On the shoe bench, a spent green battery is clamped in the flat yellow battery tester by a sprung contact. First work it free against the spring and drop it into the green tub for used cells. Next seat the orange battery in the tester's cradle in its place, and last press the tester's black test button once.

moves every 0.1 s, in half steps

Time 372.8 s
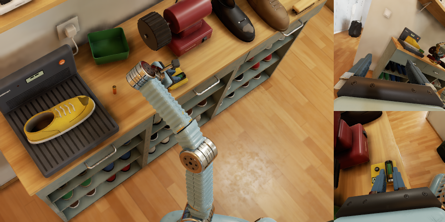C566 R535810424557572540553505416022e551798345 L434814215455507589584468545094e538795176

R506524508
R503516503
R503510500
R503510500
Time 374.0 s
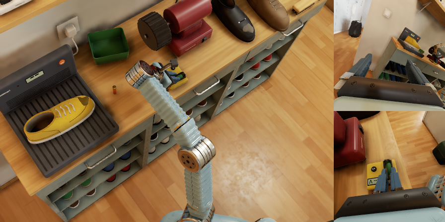C566 R536815425559572537553500415013e550799346 L434814215455507589584468545094e538795176

R502502501500500500496
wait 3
R502498501499498504500
R502494501499498507500
R502494501505500512500
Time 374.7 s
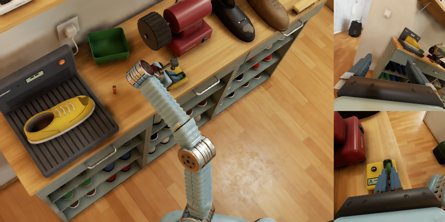C566 R536815425558572537553500416012e550799345 L434814215455507589584468545094e538795176

R501492498511500518500
R503492497514500520500
R504492495516498521500
R504494495516498521500
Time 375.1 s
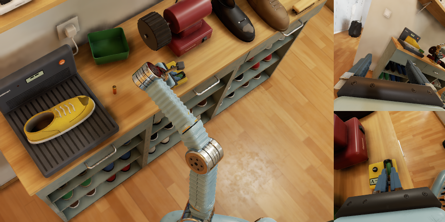C566 R536815425548576544553515416012e557797343 L434814215455507589584469545094e538795176

R505492497515498523500
R504494498515498523500
R504494498514498520500
R503490497510498513500
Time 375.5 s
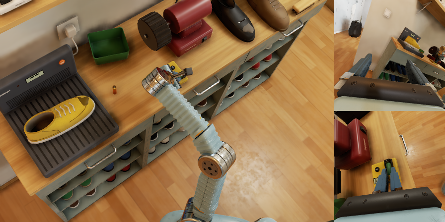C566 R537814425537577552551530419012e567795339 L434814215455507589584469545094e538795176

R503486497
R501484498
R501482498
R501486498
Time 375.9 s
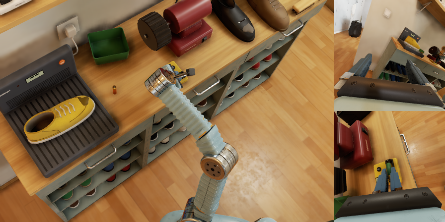C566 R537812425534577554550534420012e568795338 L434814215455507589584468545094e538795176

hold
R502496501
hold
hold
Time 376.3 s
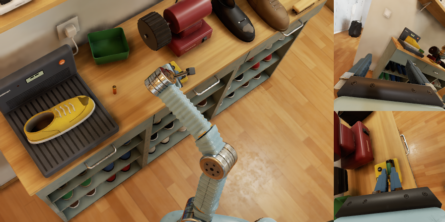C566 R537811425534577554550534420012e567795338 L434814215455507589584468545094e538795176

R472490505508486499500
R443482512517472496500
R426478513518466494500
R425478515518466494500
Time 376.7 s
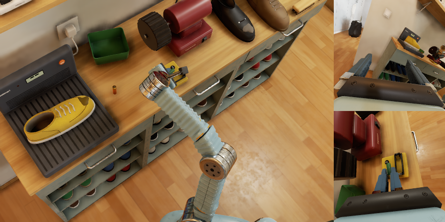C566 R529809427528572563560538429012e566795338 L434814215455507589584468545094e538795176

R426478516520464496500
R425478515521464494500
R427478514520464496500
R426480516518464494500
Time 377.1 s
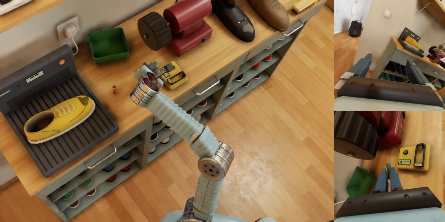C566 R512805430513561578578543454012e565795339 L434814215455507589584468545094e538795176

R428480523518464494500
R427482530520466496500
R425484539520466496500
R427486546520466496500
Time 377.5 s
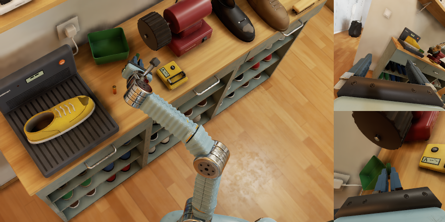C566 R497802436495551586588543479012e561795340 L434814215455507589584468545094e538795176

R426490553521464494500
R428492560521464494500
R434500562520466496500
R443508561515472497500
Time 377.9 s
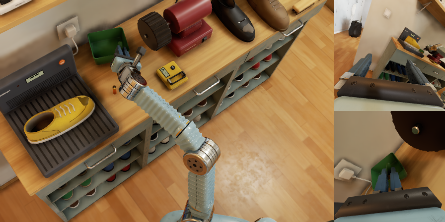C566 R484801446479542588591541503012e553797343 L434814215455507589584468545094e538795176

R458522556511482499500
R473530548506492500514
R490524531
R500508513
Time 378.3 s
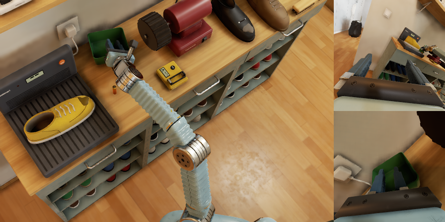C566 R475806456470537588591539515026e546800347 L434814215455507589584468545094e538795176

hold
L501498498
hold
hold
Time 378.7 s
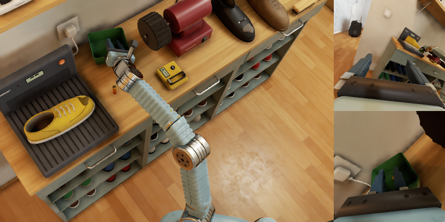C566 R476807457470537588591539515026e546800347 L434814215455507589584469545094e538795176

hold
hold
hold
hold
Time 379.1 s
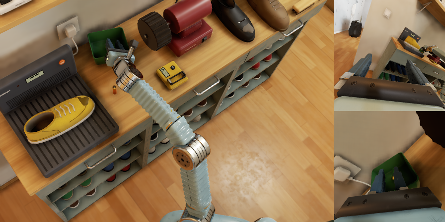C566 R476807457470537588591539515026e546800347 L434814215455507589584469545094e538795176

R508480460488498490500
R515468421477496478500
R517464394474494472500
R514480394472494471504
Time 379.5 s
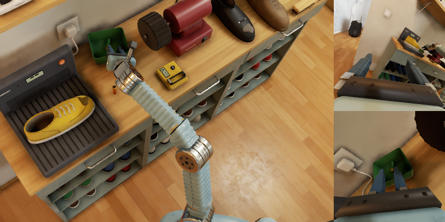C566 R477803445473550582595530513026e549798345 L434814215455507589584469545094e538795176

R511492394472494471500
R508504394472496474507
R507508396472496474500
R507510396474496472503
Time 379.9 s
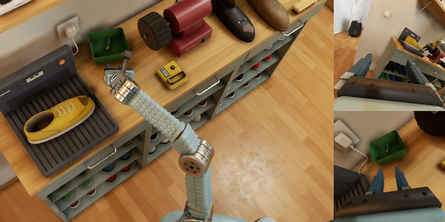C566 R479803424481568571598515512033e549797342 L434814215455507589584468545094e538795176

R507510396474494472500
R508510401475496474500
R508504436483498483500
R503500471
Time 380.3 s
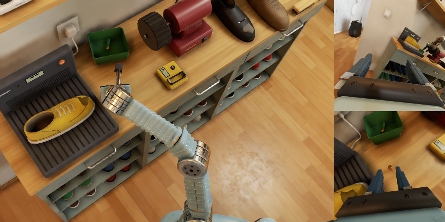C566 R480805406491580559599501514036e547797340 L434814215455507589584468545094e538795176

hold
hold
R503498500
R502504507500500500497
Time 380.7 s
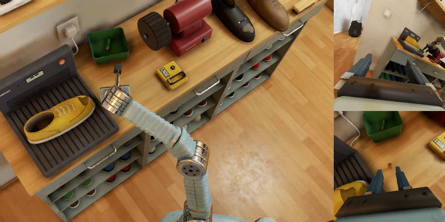C566 R480805406492581558599500514036e547797340 L434814215455507589584468545094e538795176

R500514518
R498524527
R498526530
R499522528499500502497
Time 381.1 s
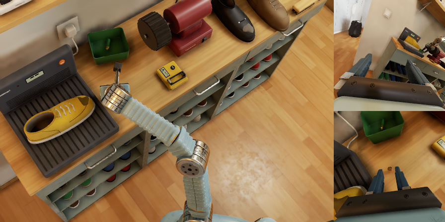C566 R479809410492581558599500514033e547797341 L434814215455507589584468545094e538795176

R499516523
R499510517500500500497
R498508514
R499504510
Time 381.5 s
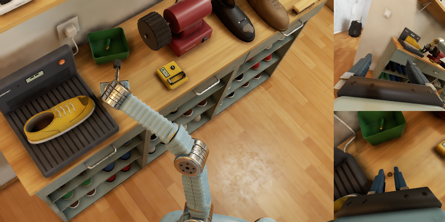C566 R479813414492581558599500514027e545798342 L434814215455507589584468545094e538795176

hold
hold
R503496500500500500497
hold
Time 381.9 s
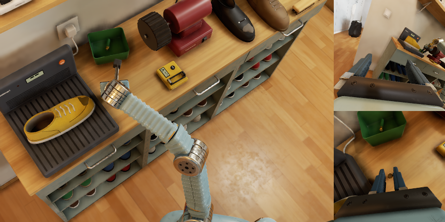C566 R479813415492581558599500514024e545798342 L434814215455507589584468545094e538795176

R503498500500500500497
hold
R501496498500500500497
hold
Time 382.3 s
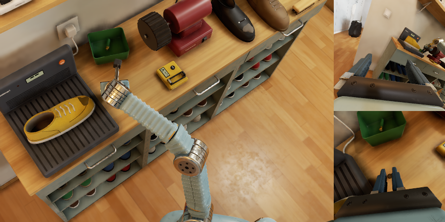C566 R479813415492581558599500514018e545798342 L434814215455507589584468545094e538795176

R500496500500500500497
hold
R503498500500500500497
hold
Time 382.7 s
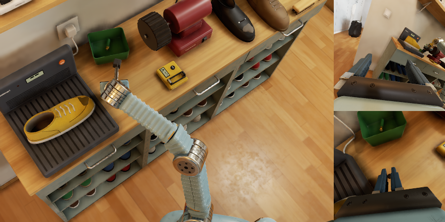C566 R479813415492581558599500514014e545798342 L434814215455507589584468545094e538795176

R501498498500500500497
hold
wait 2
R516474503507514501500
R530450507514528499500
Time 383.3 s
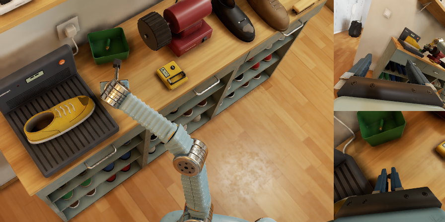C566 R479813415492581558599499514013e545798342 L434814215455507589584468545094e538795176

R543442511518536500500
R548452512520536498500
R558466512520536498500
R565478513518538497500
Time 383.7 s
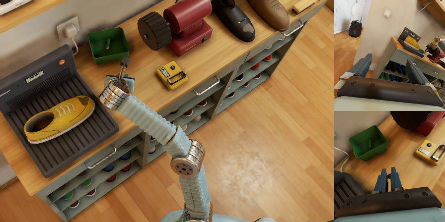C566 R489803418510572569599499487013e543798341 L434814215455507589584468545094e538795176

R571490513518538497500
R573496513518536497500
R575498514518536497500
R576498512518536497500
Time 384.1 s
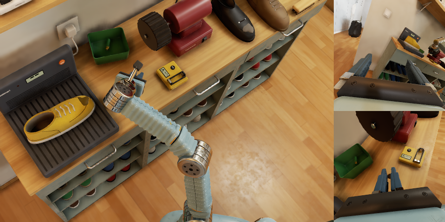C566 R503802420529563572593501462013e549797340 L434814215455507589584468545094e538795176

R573498513518536497500
R575498511520536498500
R575498511520538498500
R576498509517538499500
